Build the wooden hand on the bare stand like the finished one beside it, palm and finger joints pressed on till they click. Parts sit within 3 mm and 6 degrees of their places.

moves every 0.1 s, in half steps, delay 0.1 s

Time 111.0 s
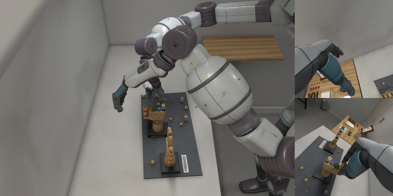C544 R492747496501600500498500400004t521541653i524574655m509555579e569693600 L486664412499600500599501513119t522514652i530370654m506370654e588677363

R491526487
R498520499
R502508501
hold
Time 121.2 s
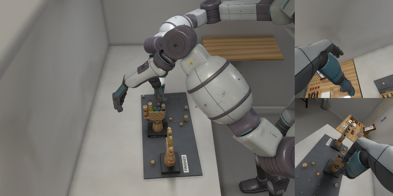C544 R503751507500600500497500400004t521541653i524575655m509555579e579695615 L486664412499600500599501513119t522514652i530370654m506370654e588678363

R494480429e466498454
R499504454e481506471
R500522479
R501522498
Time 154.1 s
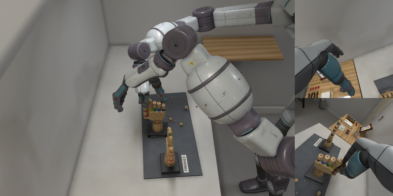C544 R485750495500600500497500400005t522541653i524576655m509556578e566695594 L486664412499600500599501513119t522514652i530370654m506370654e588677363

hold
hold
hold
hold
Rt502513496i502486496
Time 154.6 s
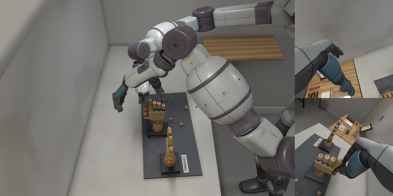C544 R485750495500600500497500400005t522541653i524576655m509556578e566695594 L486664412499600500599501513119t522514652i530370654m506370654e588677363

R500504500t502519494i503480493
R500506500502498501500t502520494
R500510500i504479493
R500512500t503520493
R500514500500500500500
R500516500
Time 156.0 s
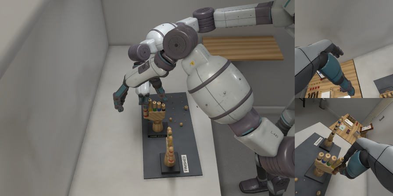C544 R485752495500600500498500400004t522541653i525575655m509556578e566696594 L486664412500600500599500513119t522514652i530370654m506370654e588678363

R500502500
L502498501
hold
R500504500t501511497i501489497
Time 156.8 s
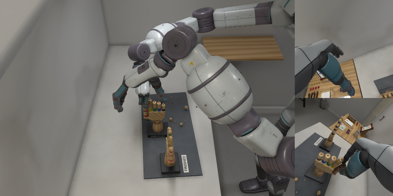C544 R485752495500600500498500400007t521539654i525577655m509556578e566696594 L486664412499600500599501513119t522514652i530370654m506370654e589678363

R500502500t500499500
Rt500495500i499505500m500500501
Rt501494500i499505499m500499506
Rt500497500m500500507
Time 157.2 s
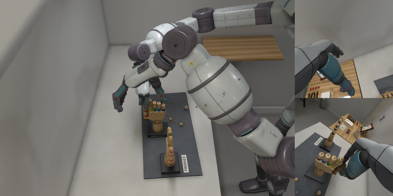C544 R485752495500600500498500400012t521536653i524580655m509556579e566696594 L486664412499600500599501513119t522514652i530370654m506370654e588678363

Ri499500500m500500507
R500488500i499500500m500500507
R500462500m500500503
R497444511500494500500t500499500i500501500m500500503
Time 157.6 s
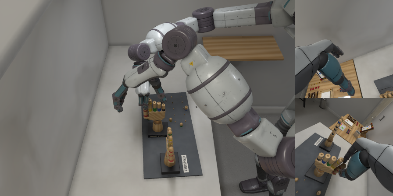C544 R485750495500600500498500400014t521534653i523582655m509555589e566696594 L486664412499600500599501513119t522514652i530370654m506370654e588678363

R493442529500486500500m500500502
R492462556500480500500
R492488581500474500500m499500502e507486519
R501518596501472498500e513494525
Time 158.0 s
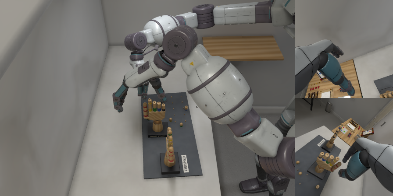C544 R484740503499600500509500400015t521533653i523583655m509555591e566692596 L486664412499600500599501513119t522514652i530370654m506370654e589678363

R508534598501472498500m500499502e517504528
R518550593502472499500e519514527
R524558587502470499500e522516525
R528560579502470501500e522516523
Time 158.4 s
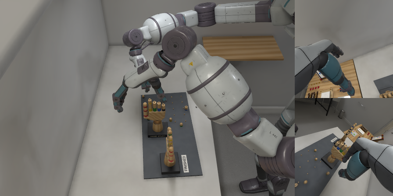C544 R486748523500600500530500404015t521533653i523583655m509554593e569692602 L486664412499600500599501513119t522514652i530370654m506370654e588678363

R535566573502472499500e522518523
R540574568502472499500e523520521
R541574564501472498500
R542572561500472500500
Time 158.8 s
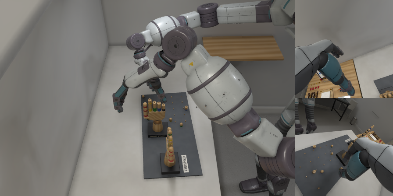C544 R493762538500600500549500413015t521533653i523583655m509554593e574696607 L486664412499600500599501513119t522514652i530370654m506370654e589678363

R547580552502472499500
R548586543502470499500
R542586533502470501500e511522503
R533580522502476501500
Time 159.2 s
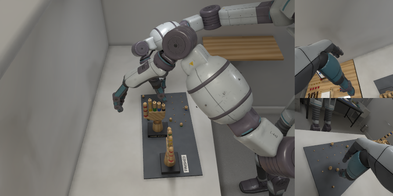C544 R503779549500600499566500425015t521533653i523583655m509554593e579702610 L486664412499600500599501513119t522514652i530370654m506370654e589678363

R517568511502484499500
R507546504501490498500
R502522499500496500500
hold
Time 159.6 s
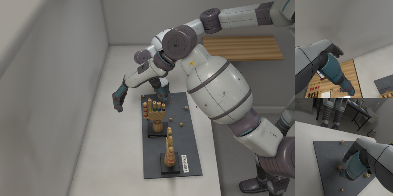C544 R506791551500600499574499433015t521533653i523583655m509554593e580706608 L486664412499600500599501513119t522514652i530370654m506370654e589677363

hold
hold
R503508497
R509516492t500502500i500498500
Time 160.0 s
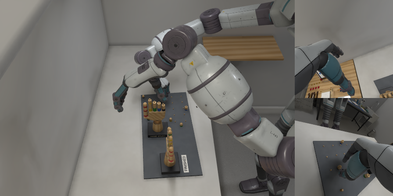C544 R507791551500600500574500433015t521533653i523583655m509554593e580706608 L486664412499600500599501513119t522514652i530370654m506370654e589677363

R506524493t500504499i500496499m500500499
R502526499t500502500i500499500
R500530500
R502530501t500503499i500497499m500500499
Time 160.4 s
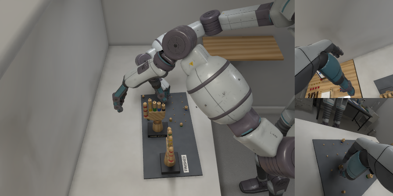C544 R507796550500600500574500433011t521536653i523581655m509554592e580709607 L486664412499600500599501513119t522514652i530370654m506370654e589678363

R500522500t500501500i500499500m500500501
R500510500t500504500i500496500m500500501
Ri500498501
Rt500504500i500496500
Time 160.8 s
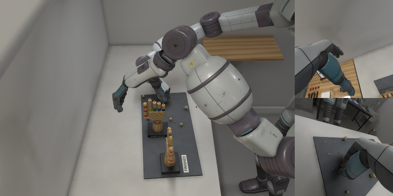C544 R508800550500600500574500433007t521539653i523578655m509554593e580711606 L486664412499600500599501513119t522514652i530370654m506370654e589678363

Rt500504500i501495500
R500502500t500504500i501495500
Rt500501499i500498499
Rt501507497i501492497m500500497
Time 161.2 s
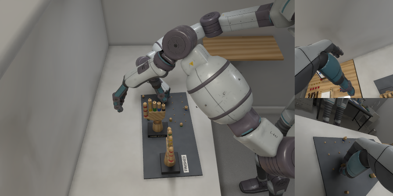C544 R508800550500600500574500433003t522542653i524575655m509554593e580711606 L486664412499600500599501513119t522514652i530370654m506370654e589678363

Rt501513496i502487495m500499496
Rt501515495i502486495m500499496
Rm500500496
Rt502514496m500500496
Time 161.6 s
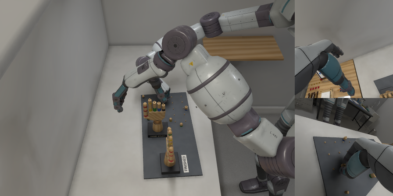C544 R508800550500600500574500433000t521543652i524573654m509553589e580711606 L486664412499600500599501513119t522514652i530370654m506370654e589678363

Rm500500496
R501496498i502487496m500500496
R503480497500502500500t503512496i502488496m500500496
R507462492500506500500t503511497i502489497m500500496e506480523
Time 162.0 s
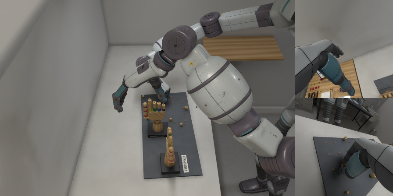C544 R508799550500600500574500432001t521543652i524574654m509554583e581710606 L486664412499600500599501513119t522514652i530370654m506370654e589678363

R519446472500514500500
R531438451500524500500t502510497m500501498
R534430435498530499500i501490496m500501498
R529422429498534499500m500502498
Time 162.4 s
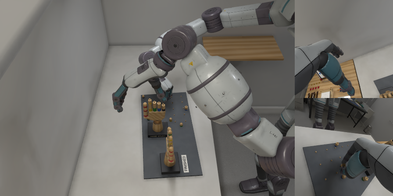C544 R513786541499600501563501422001t522543652i524574654m509555580e585706614 L486664412499600500599501513119t522514652i530370654m506370654e589678363

R520418425498534499500i501490497e510476524
R513418422498534499500e501474517
R506416423496534499500e497478510
R503418421496534499500e493482502
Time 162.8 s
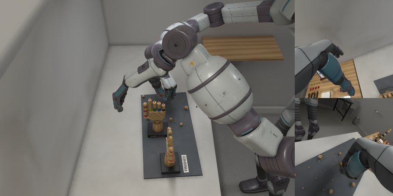C544 R516771527499600501544502410002t522543652i524574655m509556578e586702618 L486664412499600500599501513119t522514652i530370654m506370654e589677363

R494416421498534499500e485480494
R490418422498534499500e479480487
R482422420498534499500e473482479
R474428419498534499500e469482472
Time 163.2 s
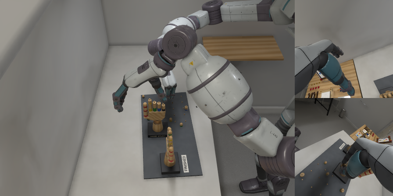C544 R515754511500600501521501402002t522543652i524574655m509556578e583698617 L486664412499600500599501513119t522514652i530370654m506370654e589677363

R465442423498532501500e465484464
R462464432498526501500e468492461
R471498458498518499500e479504473
R482518482
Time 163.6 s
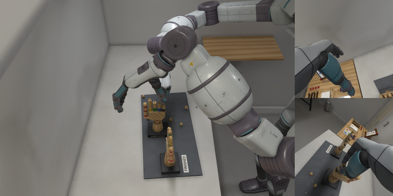C544 R509744495500600501500501400002t522543652i524574655m509556578e575695609 L486664412500600500599500513119t522514652i530370654m506370654e589678363

R494524498
R499508502499500502500
hold
hold
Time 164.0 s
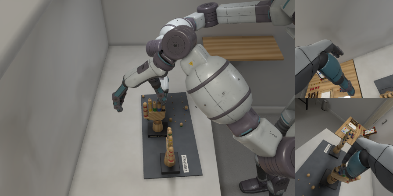C544 R507747495500600501498501400002t522543652i524574655m509556578e574696607 L486664412499600500599501513119t522514652i530370654m506370654e588677363

hold
R498502499
Rt502509498
R498502499
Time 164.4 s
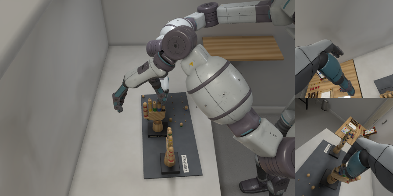C544 R507747494500600501498501400002t522543652i524574655m509556578e574696607 L486664412499600500599501513119t522514652i530370654m506370654e588678363

hold
hold
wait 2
R500502500
R500506500
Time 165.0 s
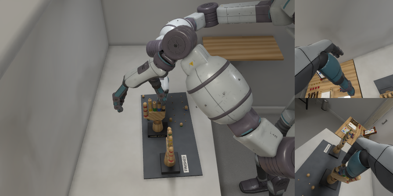C544 R507747494500600501498501400002t522542653i524574654m509556578e574696607 L486664412499600500599501513119t522514652i530370654m506370654e588678363

R500508500
R500506500
R500508500
R500510500
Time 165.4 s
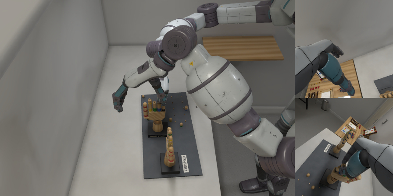C544 R507748494500600501498501400002t522542653i524574654m509556578e574697607 L486664412499600500599501513119t522514652i530370654m506370654e588678363

R500500500
hold
hold
hold
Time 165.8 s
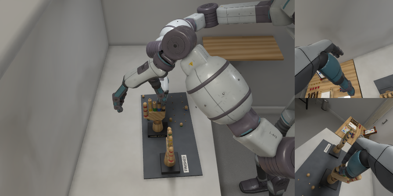C544 R507748494500600501498501400002t522542653i524573654m509556578e574697607 L486664412499600500599501513119t522514652i530370654m506370654e588678363

hold
hold
R499498502
R500496500
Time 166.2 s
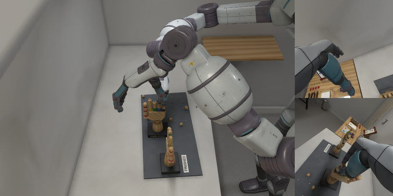C544 R507748494500600501498501400002t522542653i524573654m509556578e574697607 L486664412499600500599501513119t522514652i530370654m506370654e588678363

R500496500
R502498501
R501500502
R501504502
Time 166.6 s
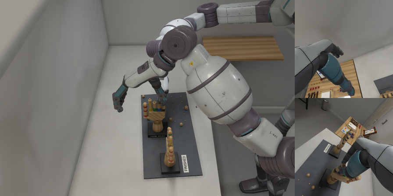C544 R507747494500600501498501400003t522542653i524573654m509556578e574696607 L486664412499600500599501513119t522514652i530370654m506370654e588678363

R500506500
R500508500
R500506500
R500506500
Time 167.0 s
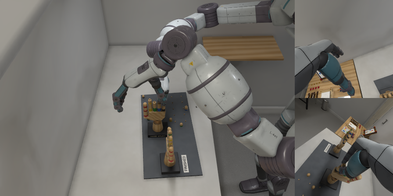C544 R507748495500600501498501400003t522542653i524574654m509556578e575697607 L486664412499600500599501513119t522514652i530370654m506370654e588678363

R500506500
hold
hold
hold
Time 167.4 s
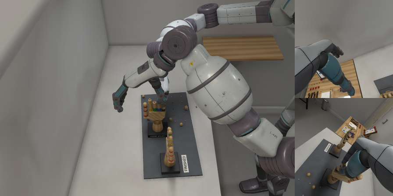C544 R507749495500600501498501400003t522542653i524574654m509556578e575697607 L486664412499600500599501513119t522514652i530370654m506370654e588678363

hold
hold
R502498501
hold
hold
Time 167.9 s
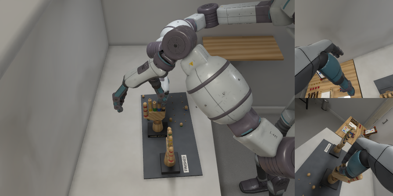C544 R507749495500600501498501400003t522542653i524574654m509556578e575697607 L486664412499600500599501513119t522514652i530370654m506370654e588678363

hold
Rt500508498i501493498
Rt500503499i500497499
Rt500499500i500501500
hold
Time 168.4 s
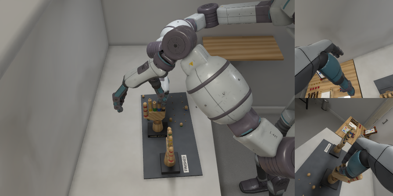C544 R507749495500600501498501400004t522541653i524575655m509556578e575697607 L486664412499600500599501513119t522514652i530370654m506370654e588678363

Rt501499500
Ri500501500
Rt500498500i499502500
Rt500498500i499503500
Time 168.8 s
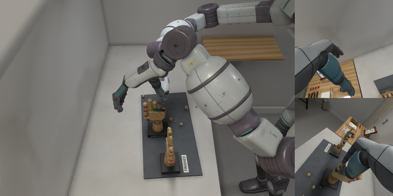C544 R508749495500600501498501400006t522540653i524576655m509556578e575697607 L486664412499600500599501513119t522514652i530370654m506370654e588678363

Ri500502500m500500502
Rt500499500m500499506
Rm500499504
R499502502i500501500m500499508
